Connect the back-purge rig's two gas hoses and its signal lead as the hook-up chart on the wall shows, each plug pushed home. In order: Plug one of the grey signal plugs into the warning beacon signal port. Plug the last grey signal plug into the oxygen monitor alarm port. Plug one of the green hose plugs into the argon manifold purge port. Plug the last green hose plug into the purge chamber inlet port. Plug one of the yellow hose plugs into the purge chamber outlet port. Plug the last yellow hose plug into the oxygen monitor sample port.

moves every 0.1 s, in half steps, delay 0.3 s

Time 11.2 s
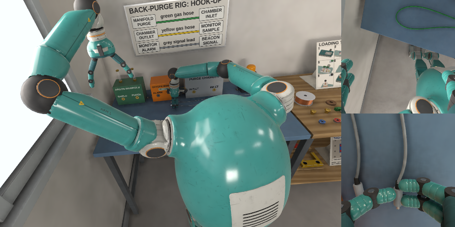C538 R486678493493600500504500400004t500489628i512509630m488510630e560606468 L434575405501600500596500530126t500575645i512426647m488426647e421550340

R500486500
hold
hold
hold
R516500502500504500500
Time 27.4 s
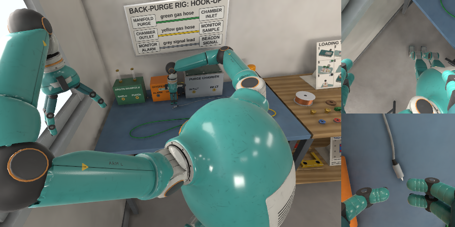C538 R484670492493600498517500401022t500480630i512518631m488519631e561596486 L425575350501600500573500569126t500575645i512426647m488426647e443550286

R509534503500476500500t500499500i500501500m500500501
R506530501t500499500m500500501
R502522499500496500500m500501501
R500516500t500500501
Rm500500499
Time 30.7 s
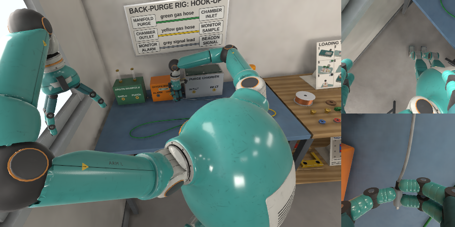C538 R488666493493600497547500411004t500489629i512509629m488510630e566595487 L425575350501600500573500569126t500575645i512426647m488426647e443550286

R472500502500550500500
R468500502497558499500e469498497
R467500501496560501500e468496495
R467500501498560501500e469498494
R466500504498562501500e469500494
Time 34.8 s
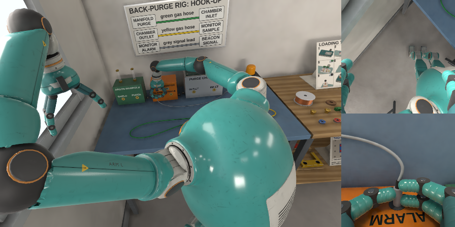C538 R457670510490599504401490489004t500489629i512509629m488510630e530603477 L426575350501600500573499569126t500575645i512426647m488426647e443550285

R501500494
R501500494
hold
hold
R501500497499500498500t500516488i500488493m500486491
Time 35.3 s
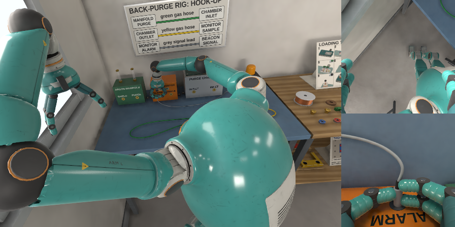C538 R457670510490599504401490490003t500489629i512509629m488510631e532602478 L425575350501600500573500568126t500575645i512426647m488426647e443550286

Rt500505495i500498497m500496496
Rt500493501i500510501m500508500
Rt500488501i500514501m500512500
R499498496t500486501i500515501m500513500
R500494493t500491501i500508501m500508501
R502488489t500497500i500503500m500503500
R503482486
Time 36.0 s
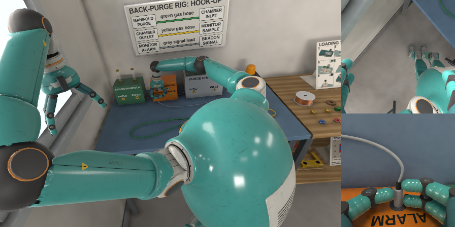C538 R458670510491599504401491490015t500484629i512515630m488515630e531602477 L425575350501600500573500569126t500575645i512426647m488426647e443550286

R501478480501500497500i500499500
R500476471500500493500t500501500
R499478462500500490500e491474494
R498480458502500489500
R498482465500502490500
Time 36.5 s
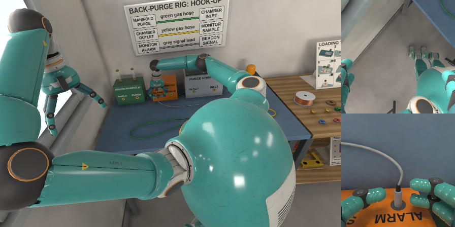C538 R458667506491600504401492490030t500476630i512523630m488523630e533599478 L426575350501600500573500568126t500575645i512426647m488426647e443550286

R499488477
R500496490501500497500
hold
hold
hold
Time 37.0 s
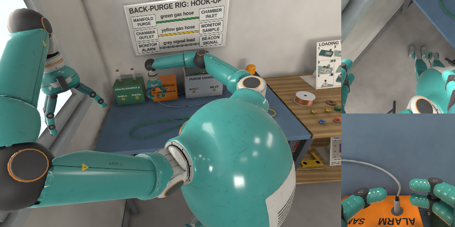C538 R458662497499600505400500491029t500476630i512522630m488523630e531594477 L425575350501600500573500569126t500575645i512426647m488426647e442550286

R516502492499508498500t500503500i500497500m500496500
R535502484499520498500t500503498i500498499m500498499
R561504473501534497500t500503500i500497500m500497500
R585504462501546494500t500503498i500497499m500498499
R601506456500554493500t500507497i500494498m500494498e581472523
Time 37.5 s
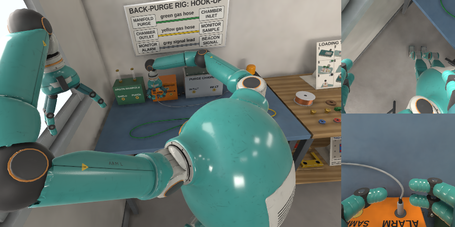C538 R460662496501600505400501495027t500478630i512521630m488521630e532594477 L425575350501600500573500569126t500575645i512426647m488426647e442550286

R608506453497558492500t500500499i500499500m500499500e583472519
R610504452497560492500t500503499i500497499m500497499e585476515
R609508450497560492500t500496503i500503502m500502502e584482511
R607506452496560493500
R610506452493560493500t500497502
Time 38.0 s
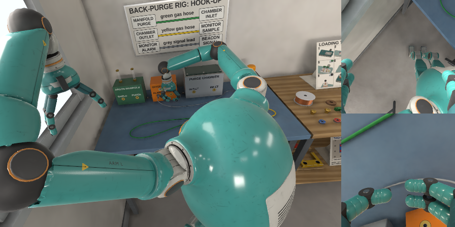C538 R486663485508600503409506540018t500482627i512517629m488517629e552588483 L425575350501600500573499568126t500575645i512426647m488426647e443550285

R613508453493560493500
R608506453493560493500
R604506454494558494500e594492482
R596506459492552496500e592492476
R572504468493540497500e574494477
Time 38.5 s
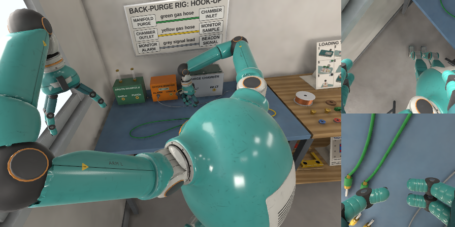C538 R516665471513599493445514582022t500480630i512519631m488519631e576584484 L425575350501600500573499569126t500575645i512426647m488426647e443550286

R546502479496526498500
R520502491499512498500
R506502498
hold
hold
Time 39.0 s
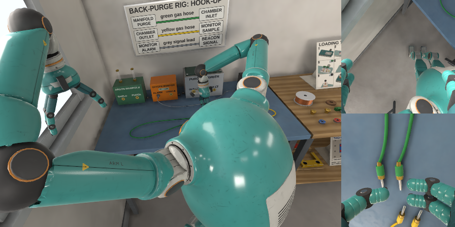C538 R535666462512598484479519596022t500480630i512519631m488519631e598583479 L426575350501600500573499568126t500575645i512426647m488426647e443550285

R496514498
R491530494499498498500
R487544492499496498500
R486552493
R489544495500498500500
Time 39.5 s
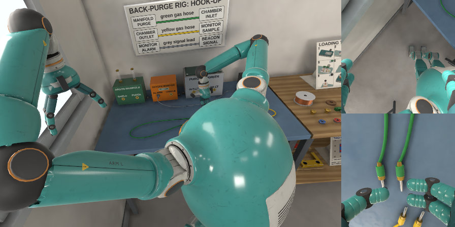C538 R535668462512598483480519596022t500480630i512519631m488519631e598583479 L426575350501600500573500568126t500575645i512426647m488426647e443550286

R497532499503498501500
R498520508506500501500
R497512514509500503500
R497508517516498506500
R498506516521498505500
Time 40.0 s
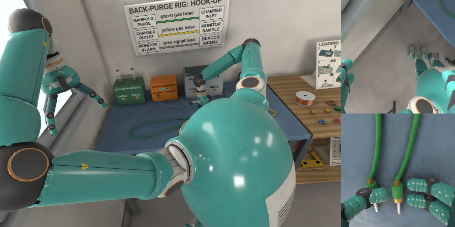C538 R533679461513598484478518596022t500480630i512519631m488519631e591588483 L425575350501600500573500568126t500575645i512426647m488426647e443550286

R500504510519498504500
R500504507517498503500
hold
hold
hold
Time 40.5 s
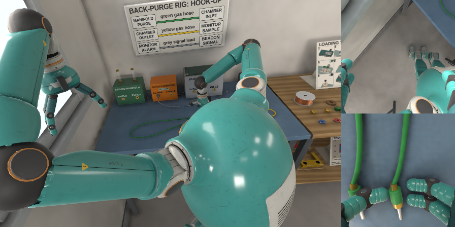C538 R532681465509600499476503597022t500480630i512519631m488519631e591589483 L425575350501600500573500569126t500575645i512426647m488426647e443550286

hold
R500500500t500506500i500495500m500495500
hold
Rt500506500m500495500
Rt500499500i500495501m500499500
Ri500495500
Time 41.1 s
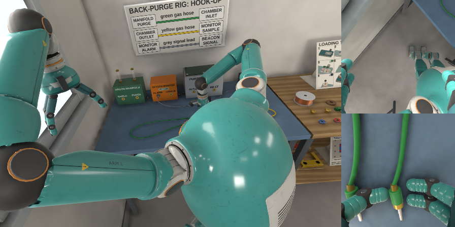C538 R532681465509600502476500597021t500481630i512518630m488518631e591589483 L425575350501600500573500569126t500575645i512426647m488426647e443550286

Ri500495500
R500500500i500495500
Ri500495500
Rt500501500i500499500
Rt500509496i500495497m500493497
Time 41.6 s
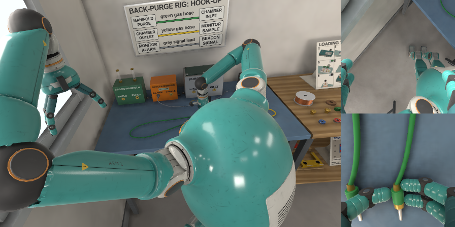C538 R532681465509600502476500597014t500482630i512511631m488515631e591589483 L425575350501600500573500569126t500575645i512426647m488426647e443550286

R500498500t500516490i500490493m500487493
R500494500t500520487i500485490m500484491
R500486500t500518489i500486491
R500478500t500513492i500489493m500489494
R500466500t500513493i500489494
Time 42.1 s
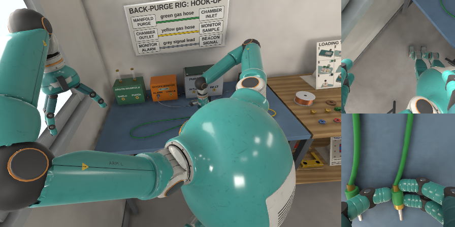C538 R532681465509600502476501597009t500485629i512508630m488513630e591589483 L425575350501600500573500569126t500575645i512426647m488426647e443550286

R500456500500502500500
R500452500e515472490
R499452498500500500500
R499464498
R500478500
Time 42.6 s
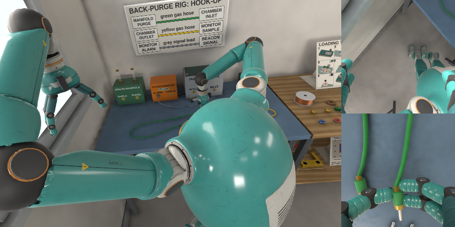C538 R532675465509600502476500597008t500486629i512508630m488513630e594586481 L425575350501600500573500569126t500575645i512426647m488426647e443550286

R501490502
hold
hold
hold
hold
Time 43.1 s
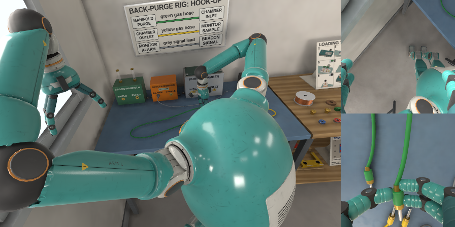C538 R532665465509600502476500597008t500486629i512509631m488513630e596582479 L425575350501600500573500569126t500575645i512426647m488426647e443550286

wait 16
B500500501
B500502510
B500506526
B500510543
B500513556
R498498497 B499515563
B499515565
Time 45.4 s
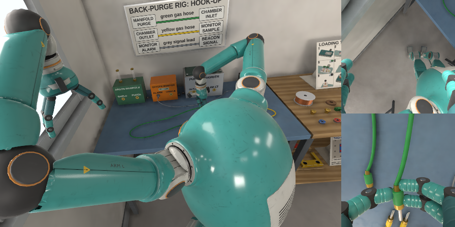C538 R528665465508600502473500596008t500486629i512509631m488513630e591582481 L425575346501600500570500571126t500575645i512426647m488426647e444550282

B500514562
B500511553
B500509540
B500505524
hold
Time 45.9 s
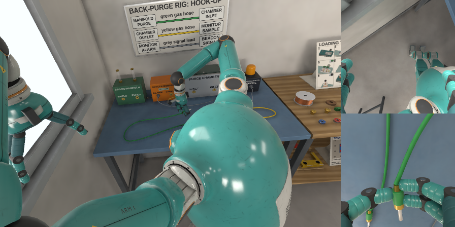C538 R498665454508600504451500587008t500486629i512509631m488513630e556581484 L425575315501600500552499585126t500575645i512426647m488426647e459550257

hold
hold
hold
hold
hold
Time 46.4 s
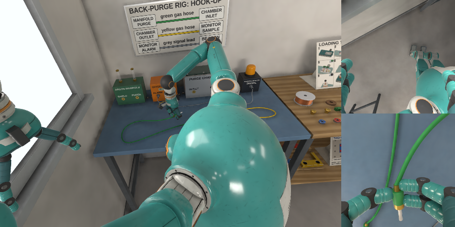C538 R488665449508600505444500583008t500486629i512509631m488513630e544582484 L427575304501600500545499589126t500575645i512426647m488426647e465550250

hold
hold
hold
hold
hold
hold
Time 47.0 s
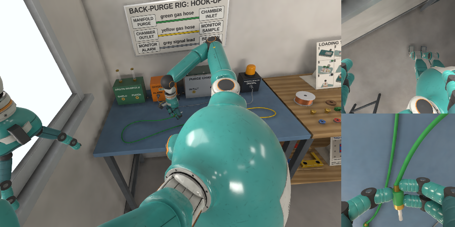C538 R489665449508600505445500583008t500486629i512509631m488513630e544582484 L427575305501600500545500589126t500575645i512426647m488426647e465550250

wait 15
R498500501
R486500507501494502500
R470500516504486502500
R445502530508476504500
R421504544510468508500
R408502553510462510500
R403502556510460510500t500515491i500487492m500487493e456504496
R403502556511458512500t500517489i500485491m500485492e458504495
